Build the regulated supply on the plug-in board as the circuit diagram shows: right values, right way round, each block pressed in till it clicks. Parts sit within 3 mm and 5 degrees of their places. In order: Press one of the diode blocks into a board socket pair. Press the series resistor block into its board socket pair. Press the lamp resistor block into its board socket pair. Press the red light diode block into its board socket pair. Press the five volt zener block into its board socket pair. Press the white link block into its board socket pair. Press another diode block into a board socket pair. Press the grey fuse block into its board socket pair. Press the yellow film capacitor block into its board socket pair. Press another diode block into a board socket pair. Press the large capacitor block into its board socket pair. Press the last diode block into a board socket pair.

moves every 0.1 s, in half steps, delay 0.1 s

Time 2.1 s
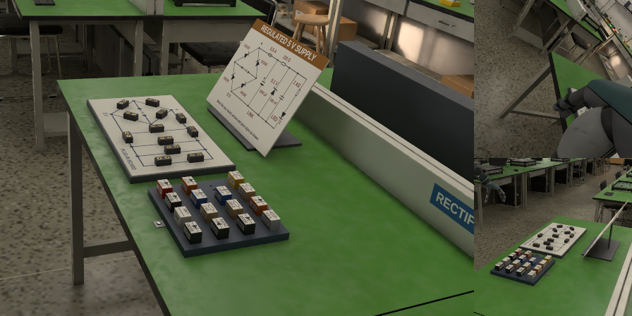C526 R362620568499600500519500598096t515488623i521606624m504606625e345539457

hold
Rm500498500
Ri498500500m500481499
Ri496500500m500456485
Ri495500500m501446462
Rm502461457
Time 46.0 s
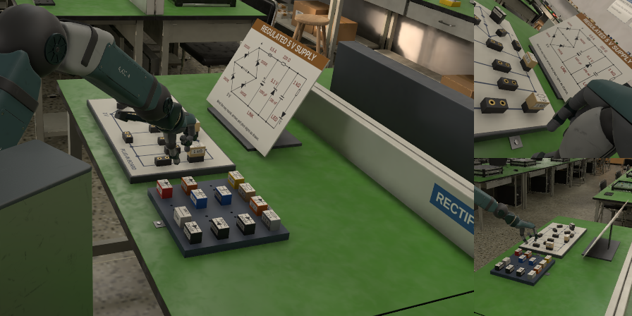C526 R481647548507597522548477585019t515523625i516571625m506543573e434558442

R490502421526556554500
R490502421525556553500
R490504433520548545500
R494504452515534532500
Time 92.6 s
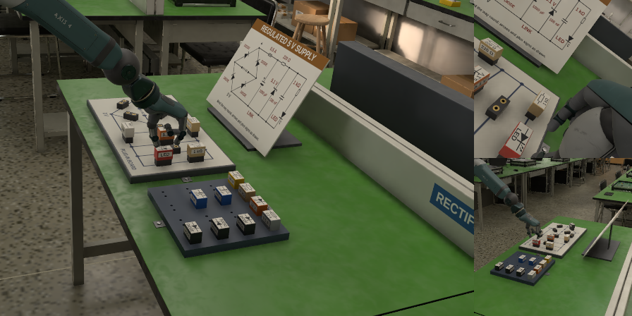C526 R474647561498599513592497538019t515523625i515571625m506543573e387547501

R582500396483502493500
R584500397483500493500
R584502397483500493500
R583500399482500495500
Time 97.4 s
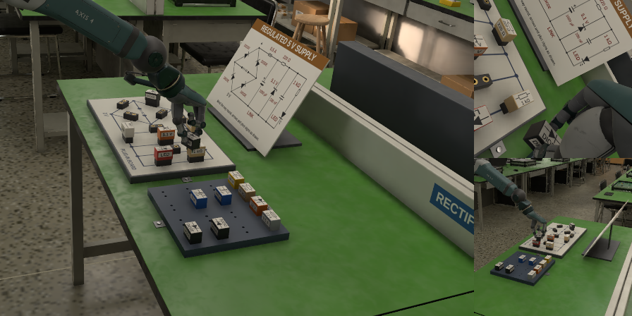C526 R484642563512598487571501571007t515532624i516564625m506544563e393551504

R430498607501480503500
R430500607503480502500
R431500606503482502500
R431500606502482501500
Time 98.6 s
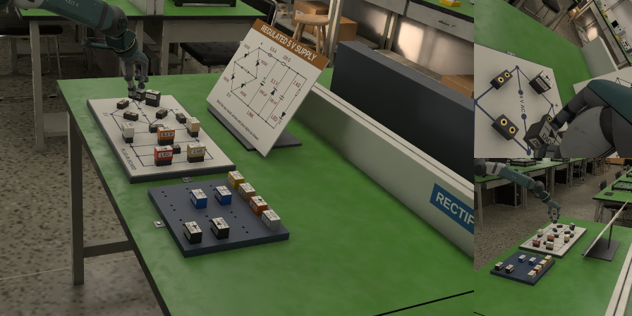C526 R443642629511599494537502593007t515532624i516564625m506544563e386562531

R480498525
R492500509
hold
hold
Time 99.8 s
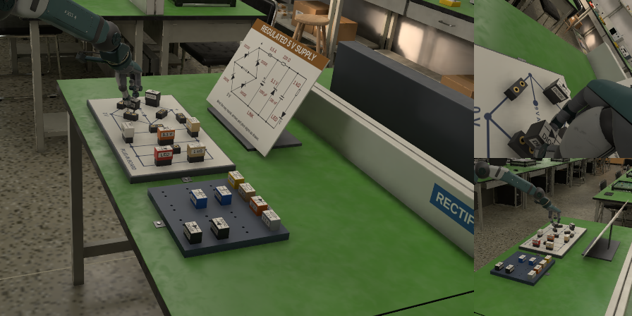C526 R440652634512599498536497593007t515532624i516564625m506544563e386566536

R497514501
R497512501
R498508499
hold
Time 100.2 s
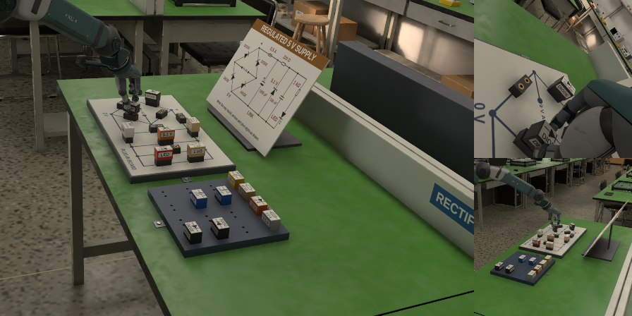C526 R440654634512599498536497593007t515532624i516564625m506544563e386567537

Rt506537481i508461479
hold
R499502502t507542477i509458475
R497516501t507545473i510455471
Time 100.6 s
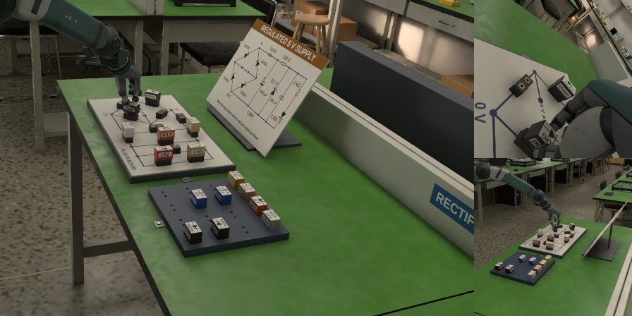C526 R440655634513599498536497593007t516532624i515564625m506544563e386567537

R493532500
R494542498t507545473i511454470
R496554499t507545472i510454471
R497554501t507543473
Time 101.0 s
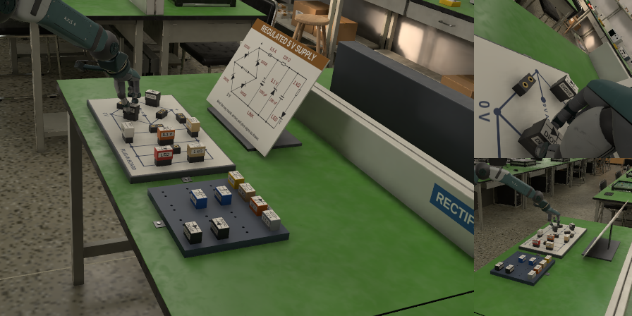C526 R439657634513599500536495593006t515535623i515566625m506544563e387568537

R499548502
R499526504
R501508506
R503504507
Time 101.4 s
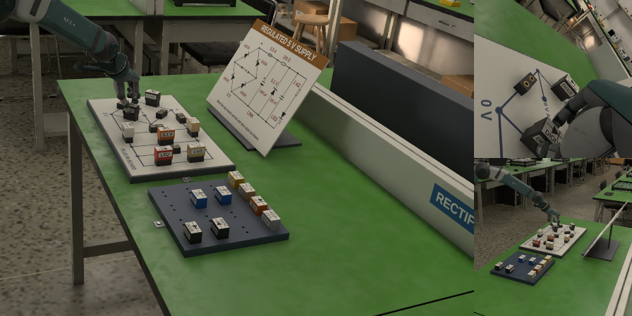C526 R439657634513599500536496593005t514536622i515568624m506544563e386568537

hold
hold
R503506509t505534483i507461482
R504504512t501512496i502486497
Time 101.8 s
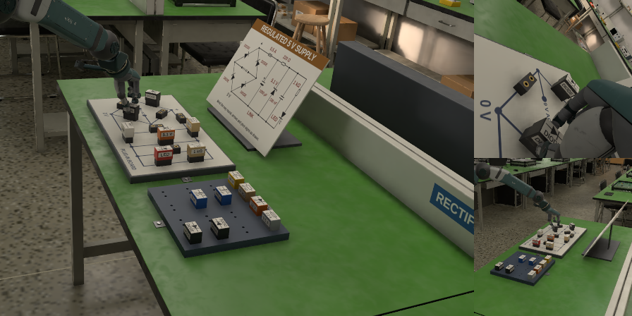C526 R439656634513599499536497593006t515536622i515567624m506544563e386568537

R504490512t500500499i500502500
R503476507t499500499i499506500
R512460493t500502499
R523454472501504498500i500503500
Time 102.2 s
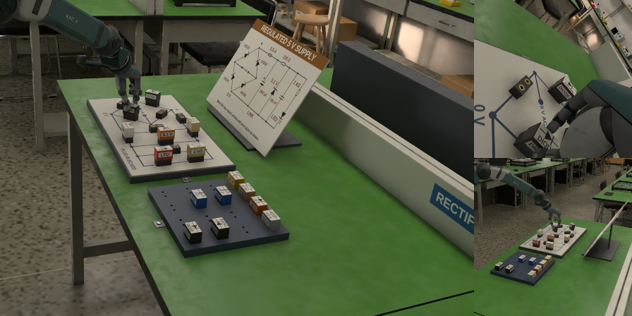C526 R440654635512599498536497593014t515528624i515569624m506544563e386568537

R544466445500510500500t500498499i500501500m500500501
R564480420498514499500t500493501i500499501m500499505
R571490406498516499500t500492502m500500506
R574496401498518499500i500500501m500500506
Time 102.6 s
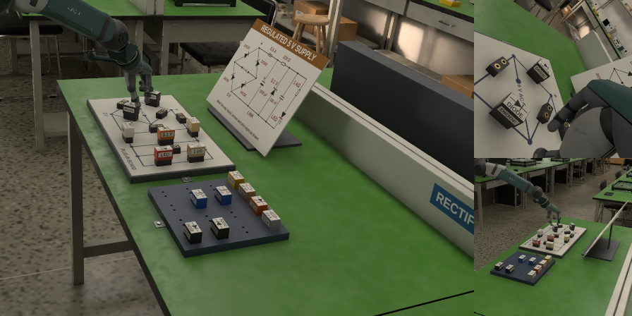C526 R452647619513599497544497590017t515526624i515570625m506544567e388560528

R577500400498518499500m500500502
R579500401498518499500m500500502
R577500400497518501500m500500502
R578502398497518501500
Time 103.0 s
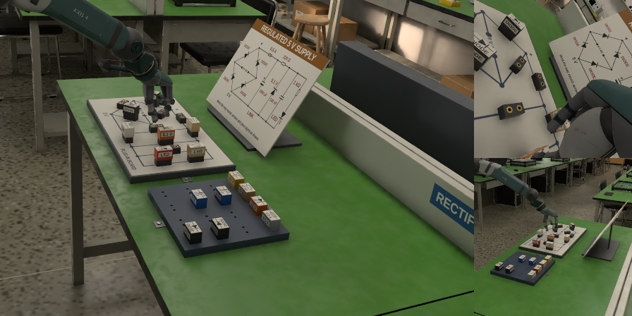C526 R466647601513599494555497584019t515523625i515571626m506544570e391557521

R578500398498520499500m500500502
R578500398498520499500m500500502
R578500398497520501500m500500502
R578502398496518499500m500500502
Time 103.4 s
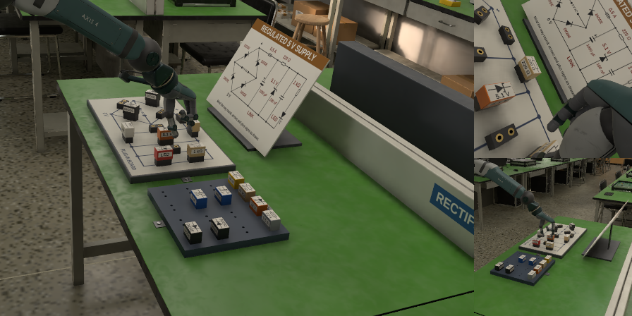C526 R481647579512599491566498575019t515523625i515571626m507543573e395555513

R578500398497518498500
R577500397498520499500
R577500397498520499500
R577500397498518499500
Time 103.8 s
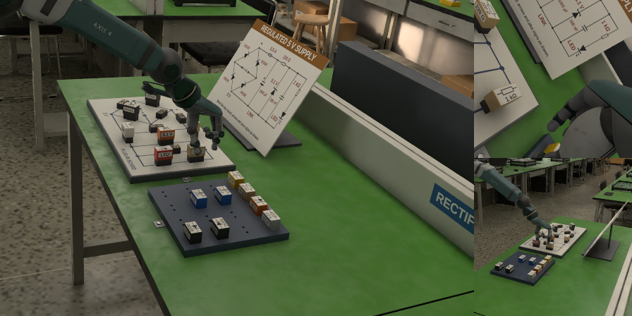C526 R497647558511599488577499564019t515523625i515571626m507543574e400556506

R578500398498518499500
R577502397497518501500
R577500397497518501500
R575500399498518499500
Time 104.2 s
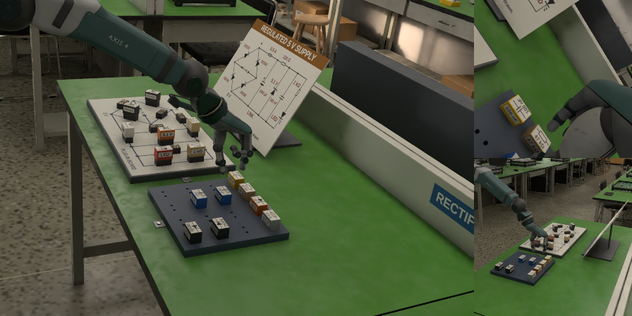C526 R513647537509598485585501553019t515523625i515571626m507543574e408559500

R575500399498516499500
R572500404498514499500
R556502424498512499500
R536500447498508499500
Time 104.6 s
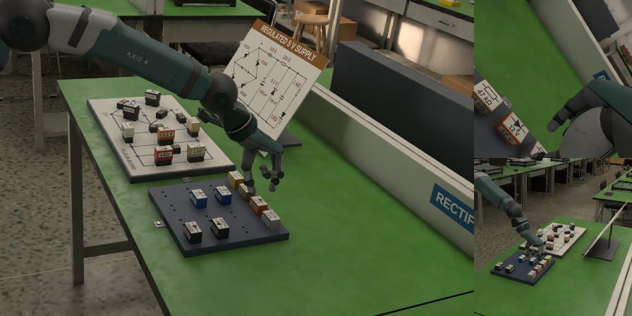C526 R528647517507598483590501543019t515523625i515571626m507543574e416566494

R517500471
R505500489
hold
hold
R502510501
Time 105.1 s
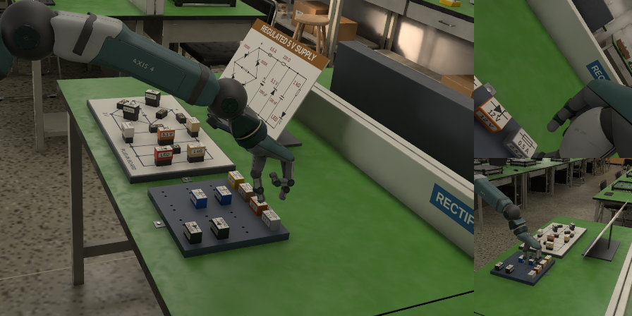C526 R531647512507598482591501541019t515523625i515571626m507543574e419569492

R504522501
R506534502
R506538502501500498500
R503540502
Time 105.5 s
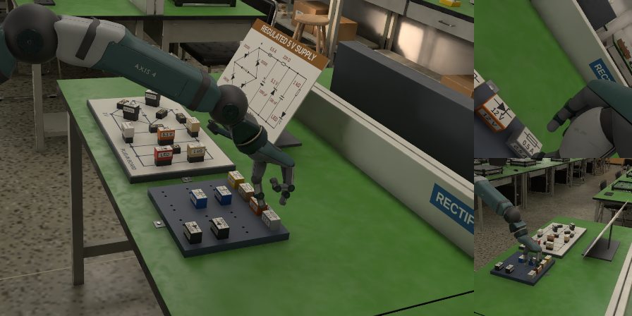C526 R532653512507598482591501541019t515523625i515571626m507543574e421571492

R502538501t500506500i500493500
R500528500
R498518499t500506500i500493500
R498508499t500505500i501493500
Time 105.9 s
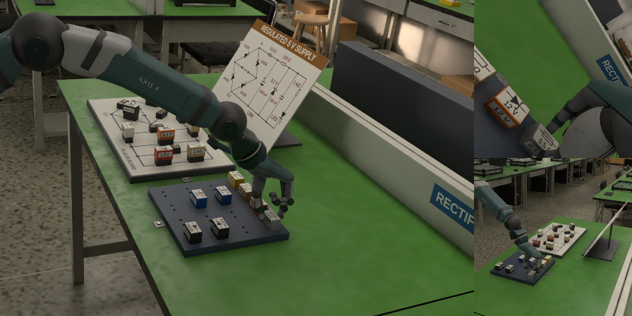C526 R532660512508598482591500541012t515528625i515565626m507543574e423574492

R500504500t501507498i502490497
Rt502523492i504476490m500500497
Rt505537483i507464481
Rt505541480i508462479m500500497
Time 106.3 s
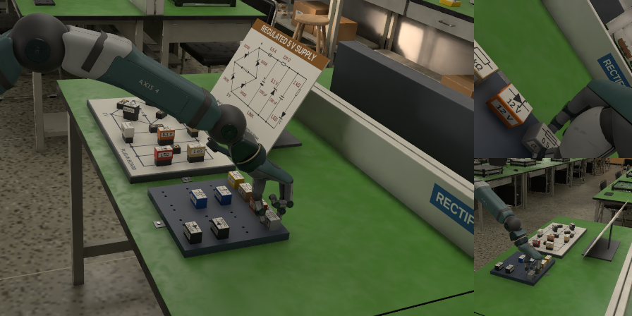C526 R532660512508598482591500541009t515529625i515562625m507544574e423574492

Ri508461478m500500497
Rm500500497
R500490500t506540480m500500497
R500476500
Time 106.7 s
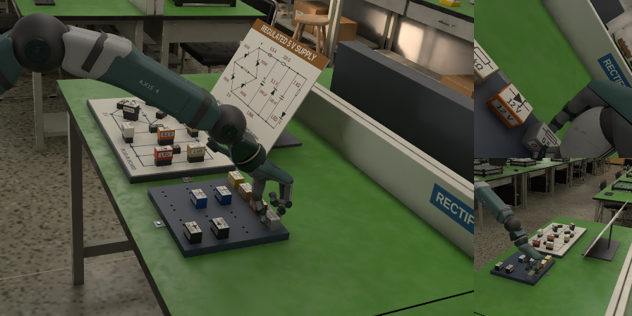C526 R532660512507598482591500541008t515530624i516562625m507544569e423574492

R500454500m500500497
R499438502
R492438509500498500500m500500497
R478448522
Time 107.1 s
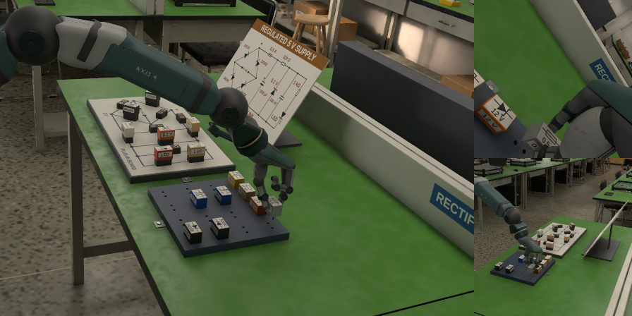C526 R532650512508598482591500541008t515530624i516562625m507544566e421571492

R453460545502494501500m500501498
R425470568502490501500
R411482582503488502500
R405492588502486504500
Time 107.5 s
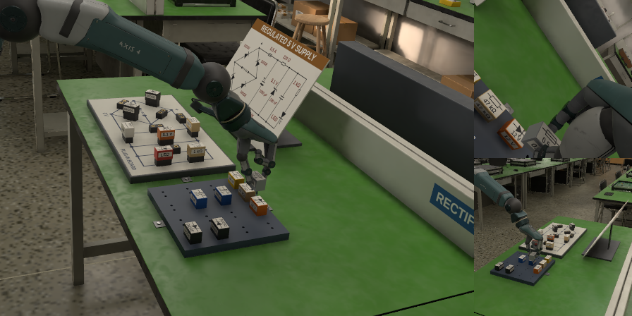C526 R520642523509598484589500546008t515530624i516562625m507545564e413562494

R404500589502484504500
R402500591503484502500
R403500594503484502500
R403500594502484504500
